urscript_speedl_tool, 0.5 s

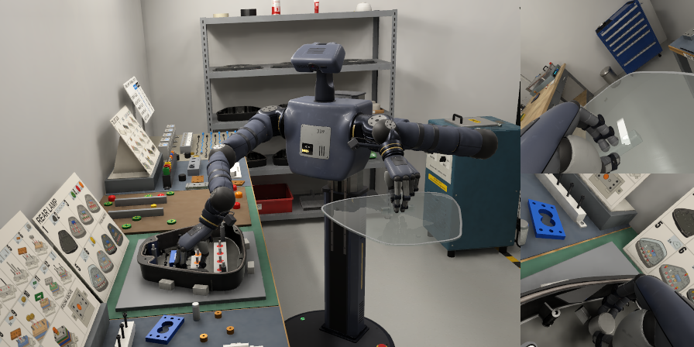R -218 693 1350, -1 100 -2, -91 -2 -42, 19, tips 16 30 124, 23 63 125, 7 64 124, -10 43 56, -22 41 51. L 345 499 1298, 3 98 -19, -15 19 97, 7, tips 16 -36 124, 24 -58 125, 7 -58 126, -10 -43 56, -22 -42 51. Base. Camera 734, -1 29 96, 100 4 0

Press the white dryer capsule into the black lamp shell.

speedl(in_tool([0.000, -0.001, -0.035, 0.00, 0.00, 0.00]), a=5) # right
rq_move(244) # right
set_thumb([0.000, 0.000, 0.000]) # right
set_index([0.000, 0.000, 0.000]) # right
set_middle([0.000, 0.000, 0.000]) # right
set_ring([0.000, 0.000, 0.000]) # right
set_little([0.000, 0.000, 0.000]) # right
speedl(in_tool([0.000, 0.000, 0.000, 0.00, 0.00, 0.00]), a=5) # left
rq_move(255) # left
set_thumb([0.000, 0.000, 0.000]) # left
set_index([0.000, 0.000, 0.000]) # left
set_middle([0.000, 0.000, 0.000]) # left
set_ring([0.000, 0.000, 0.000]) # left
set_little([0.000, 0.000, 0.000]) # left
set_base([0.000, 0.000, 0.000])
